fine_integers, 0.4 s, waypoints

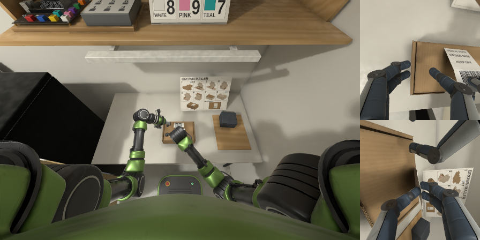R 487 9 155, 82 0 -58, 58 2 82, 0, tips 0 -6 145, 12 8 146, -12 7 146. L 506 119 136, 21 -14 -97, -2 -99 14, 37, tips 0 27 145, 12 -27 146, -12 -27 147. Base. Head 0 60. Camera 100 1 924, 50 0 -87, 0 -100 0
48706,946,15539,16209,16638,8433,0,0,-604,14483,1151,754,14624,-1152,713,14606,50556,11881,13593,29849,-129,3143,3720,0,2743,14548,1151,-2695,14636,-1152,-2680,14670,0,0,0,-15,10460

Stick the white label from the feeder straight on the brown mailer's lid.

46423,933,12387,16504,16442,8552,0,0,-158,14325,1151,134,14363,-1152,61,14317,52124,7246,13281,30617,18,1743,3667,0,2650,14503,1151,-2734,14659,-1152,-2619,14701,-1,0,0,-145,10460
